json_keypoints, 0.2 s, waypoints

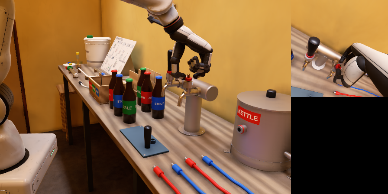R 665 175 239, -1 -1 -100, 97 23 -1, 14, tips 25 41 155, 25 92 157, 9 61 105, -14 57 94, -31 56 84. Base. Camera 449 -704 467, 7 95 -31, 100 -6 1
{"arm": {"points": [665.9, 176.9, 358.9, 648.7, 171.4, 239.1, 681.5, 179.3, 238.7], "thumb": [24.6, 41.5, 154.8], "index": [24.6, 91.8, 156.5], "middle": [9.2, 61.3, 105.0], "ring": [-14.2, 57.3, 93.9], "little": [-30.8, 55.5, 84.3]}, "base": [0.0, 0.0, 0.000]}

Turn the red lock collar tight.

{"arm": {"points": [666.6, 176.7, 359.8, 651.1, 169.2, 239.9, 681.4, 183.6, 239.8], "thumb": [24.6, 41.2, 154.8], "index": [24.5, 91.6, 156.4], "middle": [9.1, 61.4, 104.7], "ring": [-14.3, 57.4, 94.1], "little": [-30.4, 55.5, 84.3]}, "base": [-0.1, 0.0, 0.000]}
